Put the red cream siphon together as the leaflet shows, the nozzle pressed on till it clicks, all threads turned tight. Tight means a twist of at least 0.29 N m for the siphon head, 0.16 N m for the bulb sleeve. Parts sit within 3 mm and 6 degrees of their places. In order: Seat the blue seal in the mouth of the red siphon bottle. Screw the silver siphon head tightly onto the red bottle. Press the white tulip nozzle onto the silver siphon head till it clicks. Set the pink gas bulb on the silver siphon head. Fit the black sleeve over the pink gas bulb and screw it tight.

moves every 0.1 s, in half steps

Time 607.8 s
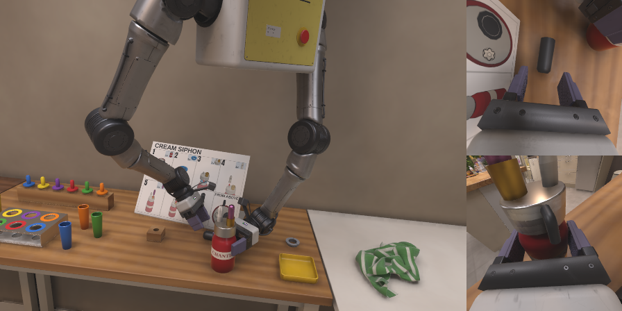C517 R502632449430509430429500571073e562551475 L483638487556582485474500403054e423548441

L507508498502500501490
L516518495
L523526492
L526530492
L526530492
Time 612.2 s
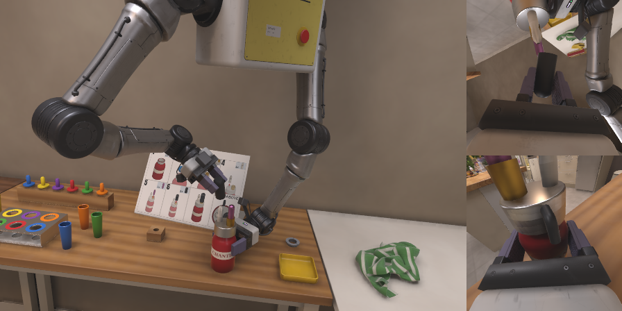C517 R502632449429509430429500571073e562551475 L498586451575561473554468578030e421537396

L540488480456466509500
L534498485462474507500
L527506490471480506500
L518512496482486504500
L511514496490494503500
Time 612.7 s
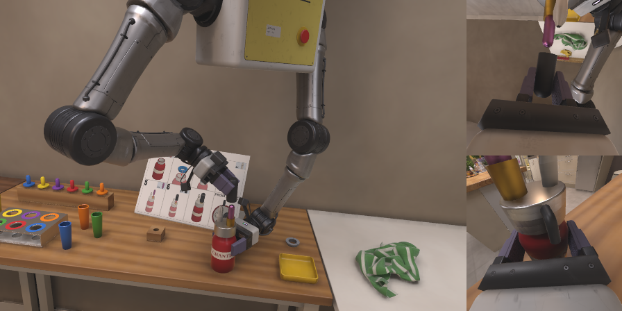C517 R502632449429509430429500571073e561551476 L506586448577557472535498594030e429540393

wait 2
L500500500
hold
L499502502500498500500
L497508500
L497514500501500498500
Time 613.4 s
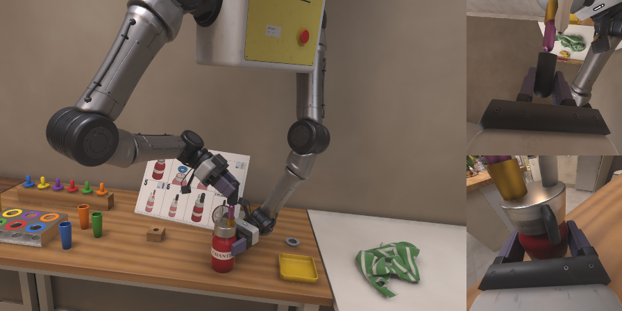C517 R502632449429509430429500571073e562551475 L507588448577557472534500594030e430540393

L498522499
L500528500500500500500
L500532500
L500532500
L500530500
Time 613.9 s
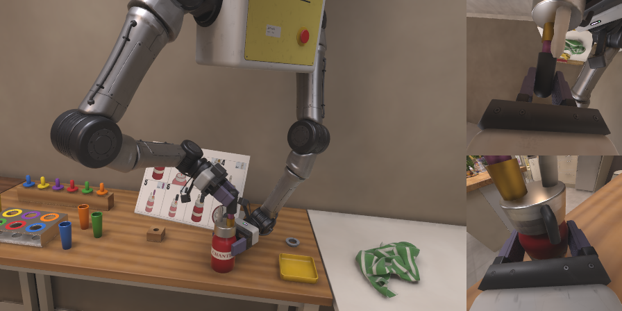C517 R502632449429509430429500571073e562551475 L507595447577557472534500594030e431541395

L500526500
L499520502
L497514500
L498510499
hold
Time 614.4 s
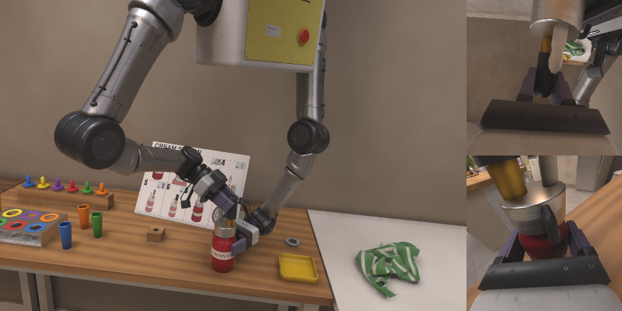C517 R502632449430509430429500571073e561551476 L507599448578556472534500594030e432542395

hold
L501508498
L504506498
L504506501
L503506502
L501506506
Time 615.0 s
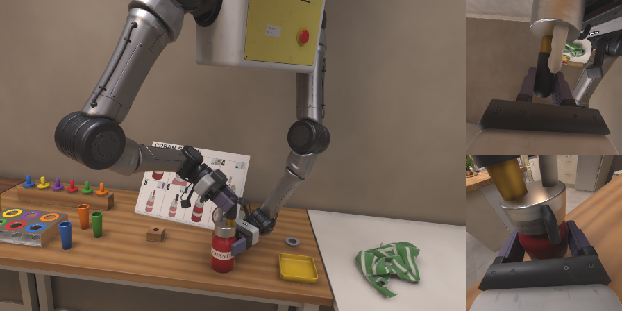C517 R502632449430509430429500571073e562551476 L507599448577557471534501594030e432542396

L498506506
L496506502
L494506501
L494506498
L496506495
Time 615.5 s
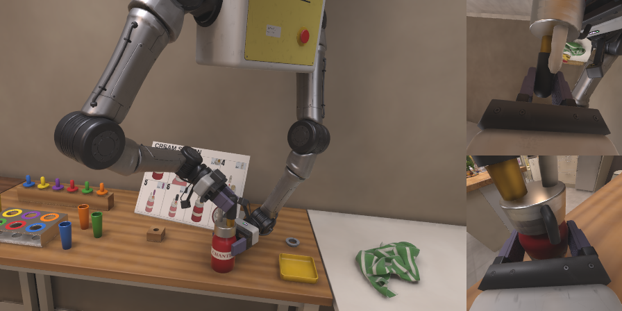C517 R502632449429509430429500571073e562551475 L507599448578556472534500594030e432542395

L499506494
L502506494
L502506497
L504506498
L502506501
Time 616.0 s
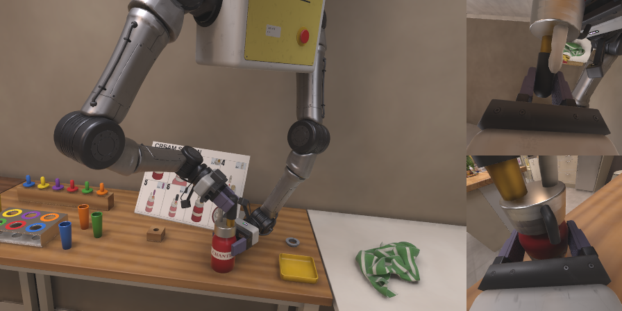C517 R502632449430509430429500571073e562551476 L507599447577557472534500594030e432542395

hold
L500508500
L498510499
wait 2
L498504499
L498498499
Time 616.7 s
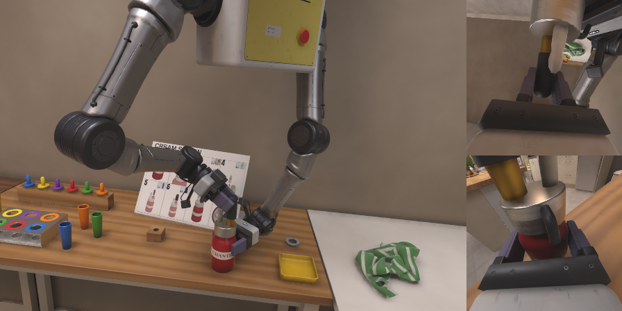C517 R502632449430509430429500571073e561551476 L507599448578557472534500594030e432542395

L498496499
L500496500
hold
hold
L500502500
L498506499498500499500
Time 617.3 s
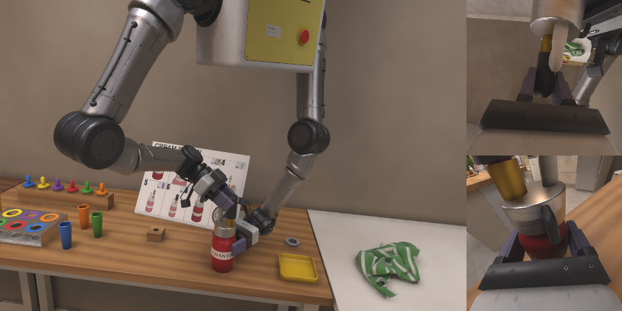C517 R502632449430509430429500571073e562551475 L507598447577557472534500594030e432542395

L498508499
L499506502
L499504502
L500502500
hold
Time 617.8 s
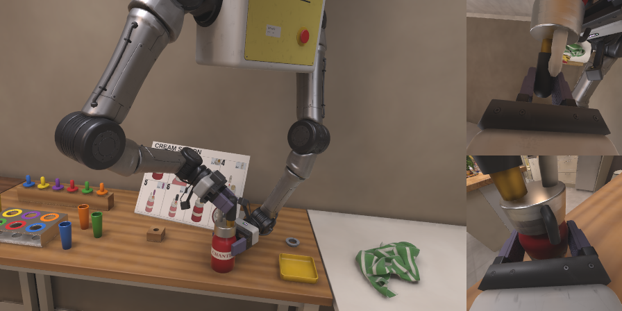C517 R502632449429509430429500571073e562551475 L506600447578556472534500594030e432542396

hold
L500502500
L500504500500500500512
hold
L500500500
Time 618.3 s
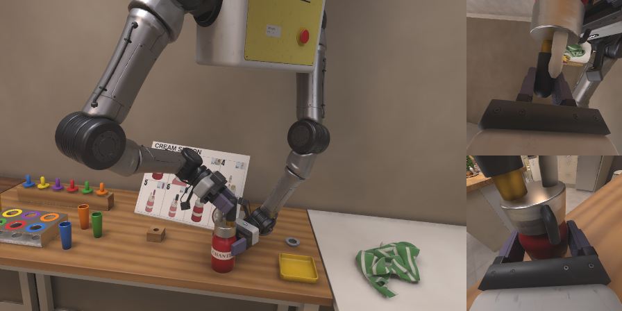C517 R502632449429509430429500571073e562551476 L507600447577556472534500594031e432542396

hold
hold
hold
L498500499502500501500
L500498500506500515500
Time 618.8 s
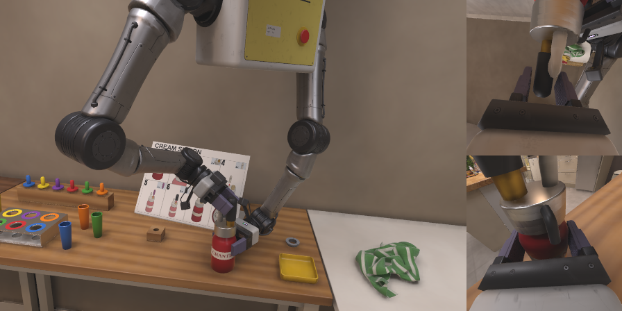C517 R502632449430509430429500571073e562551475 L506600447577558472534500594042e432542395

L500496500510500530500
L501492498515500544500
L501492498519500552500
L500494500522500557500
L499496502523500560500
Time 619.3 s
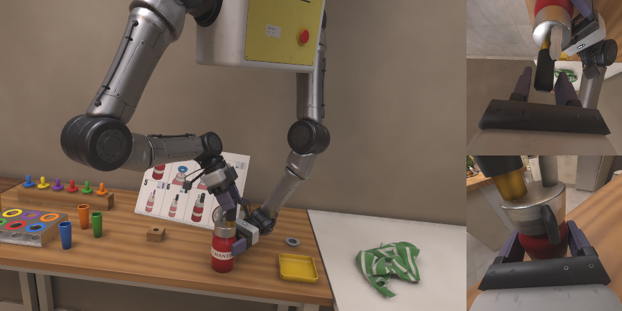C517 R502632449430509430429500571073e562551475 L507598447543589484534500594042e437542391

L496500502523500560500
L496502502522500557500
L496502502518500549500
L497502500513498540500e536508499
L497502500508482523500
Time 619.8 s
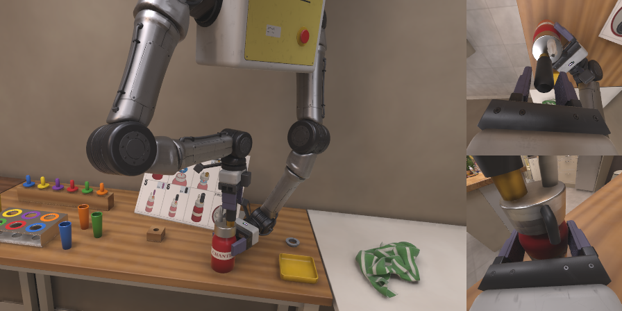C517 R502632449429509430429500571073e562551475 L506598447501600499532500595042e450543388

L497502500501464508500
L500500500500442500500
L499500502500428500500e540486470
L500500500500436500500
L499500502500454500476
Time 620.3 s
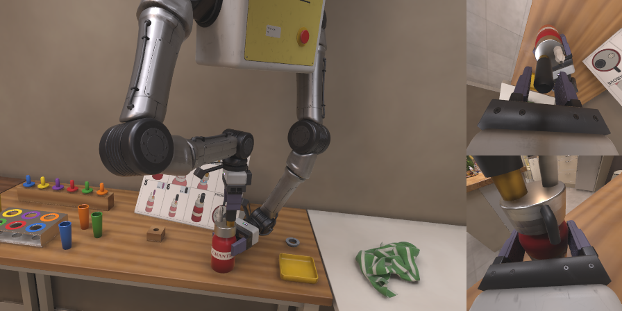C517 R502632449430509430429500571073e562551475 L506599448500600500480500598042e459541382

L500500500500474500500
hold
hold
hold
hold
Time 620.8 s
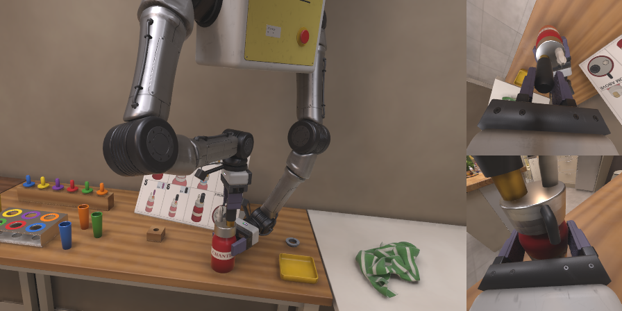C517 R502632449429509430429500571073e562551475 L506599447500600500472500596030e462540380

L500500500500504500500
L500500500500524500500
L500500500500550500500e466512522
L499500502500578500500
L499502502500600500500e440522547
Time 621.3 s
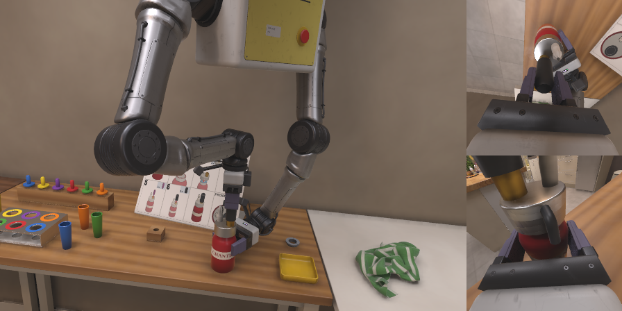C517 R502632449429509430429500571073e562551476 L506599448500600499516501599030e455542384

L500502500500610500500
L500502500500612500500e440520557
L500502500500612500500
L499502502500612500500e446516562
L500502500501612498500
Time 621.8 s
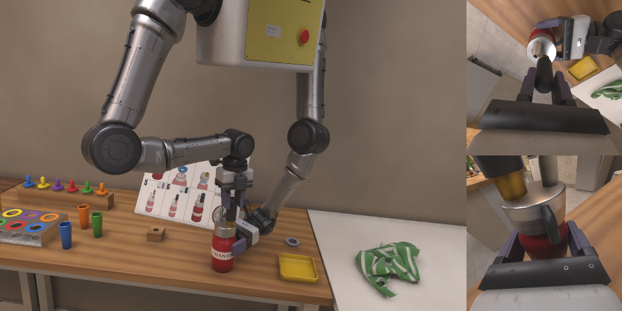C517 R502632449429509430429500571073e561551476 L506599447500600499593500536030e440547400

L499502502500612500500e453512570
L500502500500612500500
L499502502500612500500e460510580
L500502500500612500500
L499502502500612500500e468504589
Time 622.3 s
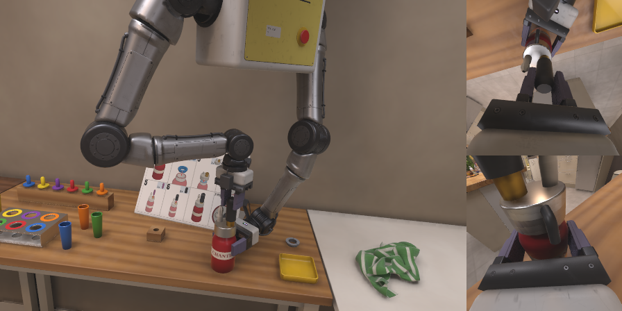C517 R502632449430509430429500571073e562551475 L506599447500600500578500437030e429550420

L500502500500612500500
L499502502500612500500e480496597
L500502500500612500500e486494582
L497502500500608500500e494496548
L498502499500590500500e498500519
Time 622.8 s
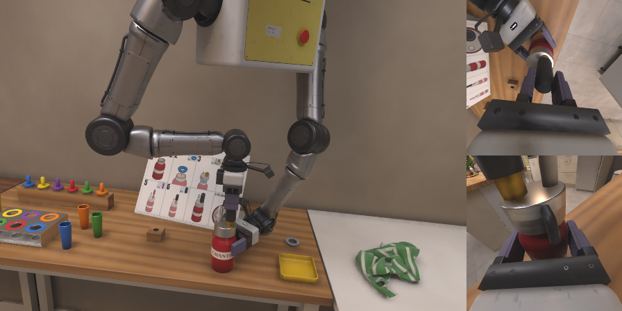C517 R502632449429509430429500571073e561551475 L506599447500600500487500401030e424549441

L500502500500564500500e501502498
L500502500500534500500
hold
hold
L500502500499500502512
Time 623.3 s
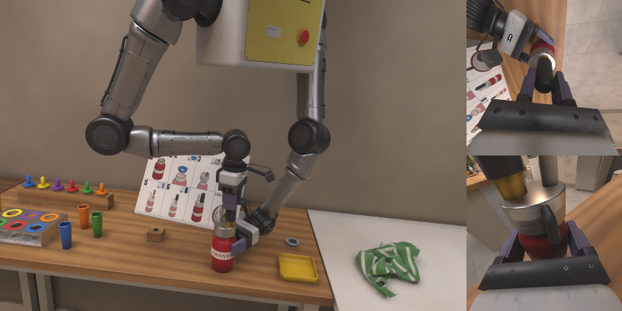C517 R502632449429509430429500571073e562551475 L506599447500600500465500406030e424549441

hold
L499502502500498500500
hold
hold
L502500501
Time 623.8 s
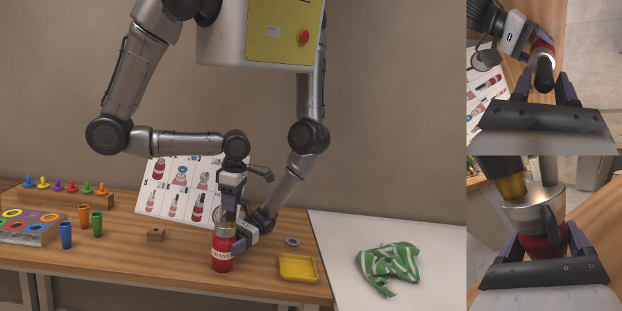C517 R502632449430509430429500571073e562551475 L506599448500600500465500406042e424549441

L502498501500494500500
L502498501500476500500
L500498500500450500500
L501500498500422500500
L500500500500400500500
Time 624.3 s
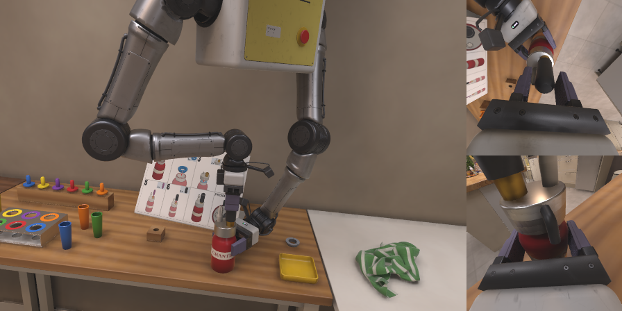C517 R502632449430509430429500571073e562551475 L506599448500600500509500400042e426550431

L500500500500390500500
L500500500500388500500
L500500500500388500500e533494420
L500500500500388500500
L500500500502390501500
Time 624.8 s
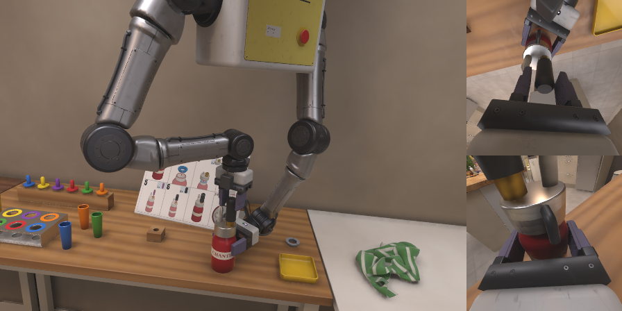C517 R502632449430509430429500571073e562551475 L506599448500600499591500458042e435549408

L501500498502388501500e543488432
L500500500500388500500
L499500502500388500500
L500500500500388500500e553482442
L500500500502390501500
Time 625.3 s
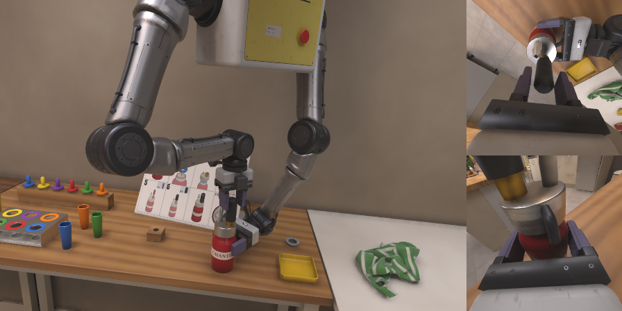C517 R502632449429509430429500571073e562551475 L506599448500600499582500558042e448545391

L499500502502390501500e558480449
L501498498500388500500
L500498503500388500500e568474456
L500500500500392500500
L500500500502412501500e558476469
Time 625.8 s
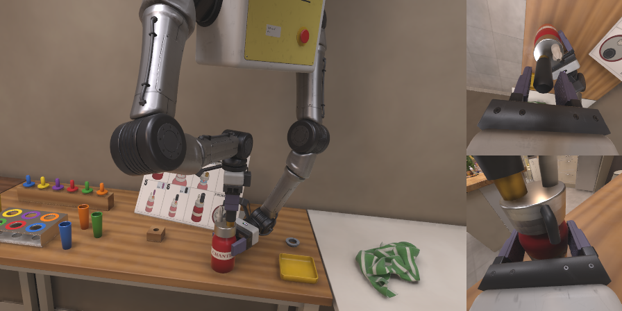C517 R502632449430509430429500571073e561551476 L506599447501600499494501600042e466538378

L500500500502436501477
L499500502500464500500
hold
hold
hold
